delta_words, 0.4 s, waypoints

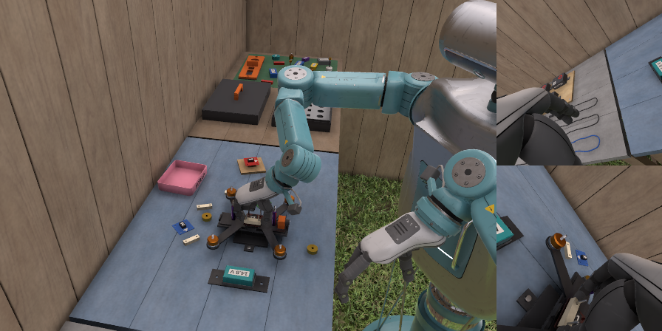R 16 677 780, 4 98 21, -98 -1 19, 23, tips 15 19 124, 15 72 126, 7 44 70. L 207 517 444, 0 100 0, 97 0 25, 96, tips 15 12 123, 21 -106 124, 4 -106 125. Base. Camera 744, 0 55 83, 100 -1 0

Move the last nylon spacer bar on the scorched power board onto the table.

R right 1 up 22 close 14t501508499i501492499m500500496 B500499500
